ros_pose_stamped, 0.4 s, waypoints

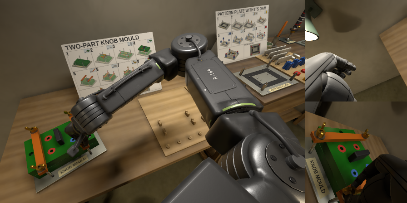R 444 -14 102, -1 0 -100, 88 47 -1, 4, tips 13 28 105, 13 52 106, 6 37 57, -9 34 51, -18 34 46. L 476 343 345, 0 0 -100, -100 0 0, 81, tips 13 10 103, 18 -89 104, 3 -90 105, -11 -90 102, -24 -88 86. Base. Head -38 46. Camera 117 -49 535, 55 -43 -72, -62 -78 0
right_pose: {position: {x: 0.4436, y: -0.0140, z: 0.1024}, orientation: {x: -0.517, y: -0.856, z: 0.002, w: 0.004}}
right_gripper: {position: 0.0044}
right_thumb: {thumb_x: 0.0128, thumb_y: 0.0275, thumb_z: 0.1047}
right_index: {index_x: 0.0128, index_y: 0.0523, index_z: 0.1056}
right_middle: {middle_x: 0.0056, middle_y: 0.0368, middle_z: 0.0571}
right_ring: {ring_x: -0.0087, ring_y: 0.0343, ring_z: 0.0509}
right_little: {little_x: -0.0183, little_y: 0.0340, little_z: 0.0457}
left_pose: {position: {x: 0.4765, y: 0.3433, z: 0.3449}, orientation: {x: 0.707, y: -0.707, z: 0.000, w: 0.001}}
left_gripper: {position: 0.0806}
left_thumb: {thumb_x: 0.0126, thumb_y: 0.0103, thumb_z: 0.1033}
left_index: {index_x: 0.0177, index_y: -0.0890, index_z: 0.1043}
left_middle: {middle_x: 0.0034, middle_y: -0.0895, middle_z: 0.1052}
left_ring: {ring_x: -0.0106, ring_y: -0.0901, ring_z: 0.1021}
left_little: {little_x: -0.0237, little_y: -0.0879, little_z: 0.0857}
base: {forward: 0.0000, left: 0.0000, turn_left: 0.000}
head: {pan: -0.669, tilt: 0.797}

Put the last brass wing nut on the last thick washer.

right_pose: {position: {x: 0.4437, y: -0.0138, z: 0.1014}, orientation: {x: -0.735, y: -0.678, z: 0.001, w: 0.006}}
right_gripper: {position: 0.0000}
right_thumb: {thumb_x: 0.0133, thumb_y: 0.0331, thumb_z: 0.1036}
right_index: {index_x: 0.0137, index_y: 0.0463, index_z: 0.1040}
right_middle: {middle_x: 0.0055, middle_y: 0.0369, middle_z: 0.0565}
right_ring: {ring_x: -0.0088, ring_y: 0.0343, ring_z: 0.0511}
right_little: {little_x: -0.0173, little_y: 0.0338, little_z: 0.0450}
left_pose: {position: {x: 0.4765, y: 0.3431, z: 0.3449}, orientation: {x: 0.707, y: -0.707, z: 0.000, w: 0.001}}
base: {forward: 0.0001, left: 0.0003, turn_left: 0.000}
head: {pan: -0.652, tilt: 0.797}
